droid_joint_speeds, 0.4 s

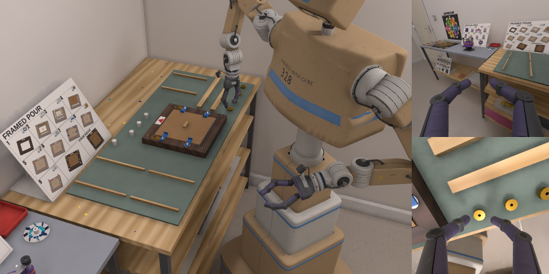R joints 55 108 -125 127 -22 -24 -110, 33 -490 850, 0 0 -100, -95 -31 0, 38, tips 0 -27 146, 0 27 146. L joints -34 27 -27 130 16 -15 95, 330 179 970, 91 -33 -27, -34 -94 0, 34, tips 0 25 146, 0 -25 146. Torso joints 590. Base. Camera 969 905 1937, -40 -69 -61, -87 50 1

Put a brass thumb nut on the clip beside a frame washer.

[-0.26, -0.28, -0.01, -0.15, 0.31, -0.02, 0.00, 0.71, 0.000, 0.008, 0.000, 0.000, -0.007, 0.000, 0.00, 0.00, 0.00, 0.00, 0.00, 0.00, 0.00, 0.73, 0.000, 0.000, 0.000, 0.000, 0.000, 0.000, -0.001, 0.000, 0.000, 0.000]
